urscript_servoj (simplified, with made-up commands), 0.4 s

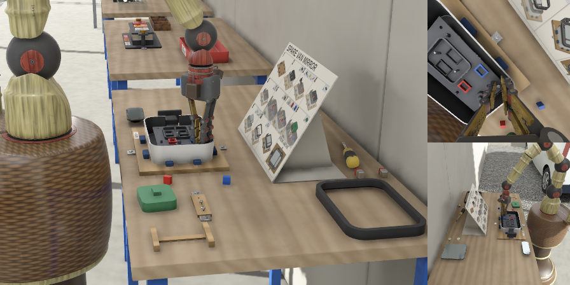R joints 22 -1 39 113 0 30 130, 411 -149 59, 0 0 -100, 47 -88 0, 13. Torso joints 229. Base. Camera -467 -1617 658, 50 80 -33, 85 -53 1
servoj([0.3757, -0.0201, 0.6750, 1.9636, 0.0036, 0.5240, 2.2749])
rq_move(230)
set_torso([0.229])
set_base([0.000, 0.000, 0.0000])

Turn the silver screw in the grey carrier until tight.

servoj([0.3694, -0.0317, 0.6769, 1.9770, -0.0049, 0.5206, 1.4817])
set_base([0.000, 0.000, 0.0001])
